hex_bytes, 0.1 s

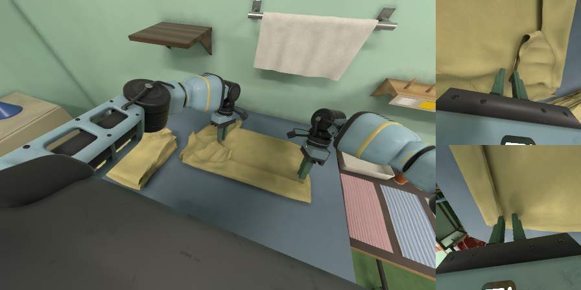R 316 495 253, -17 87 -46, 29 49 82, 16. L 15 498 433, -11 94 -32, -68 -31 -66, 16. Base. Head 20 52. Camera 523, 0 78 62, 100 0 0

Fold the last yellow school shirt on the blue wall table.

80082D7DF7B28007FFDA77EE7CE7F085F7D4802DAA800800800800800
